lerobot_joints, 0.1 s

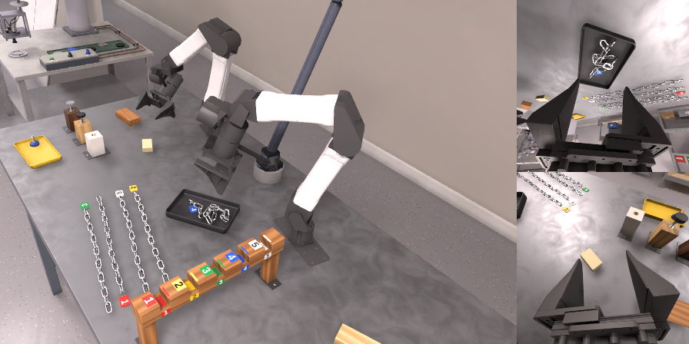R joints -55 -11 144 47 31 75, 300 -354 116, 71 48 -52, 66 -71 24, 75. L joints 44 -19 118 61 91 2, 225 142 132, 26 -23 -94, 66 75 0, 75. Camera 625 977 839, -42 -70 -58, -88 46 8
{"right_j1.pos": -55.5, "right_j2.pos": -10.9, "right_j3.pos": 143.5, "right_j4.pos": 46.7, "right_j5.pos": 31.3, "right_j6.pos": 74.6, "right_grip.pos": 100, "left_j1.pos": 44.0, "left_j2.pos": -19.0, "left_j3.pos": 117.7, "left_j4.pos": 61.1, "left_j5.pos": 91.1, "left_j6.pos": 2.3, "left_grip.pos": 100}

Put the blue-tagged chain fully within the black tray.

{"right_j1.pos": -55.5, "right_j2.pos": -10.9, "right_j3.pos": 143.5, "right_j4.pos": 46.7, "right_j5.pos": 31.3, "right_j6.pos": 74.6, "right_grip.pos": 100, "left_j1.pos": 44.0, "left_j2.pos": -19.0, "left_j3.pos": 117.6, "left_j4.pos": 61.8, "left_j5.pos": 91.1, "left_j6.pos": 2.3, "left_grip.pos": 100}
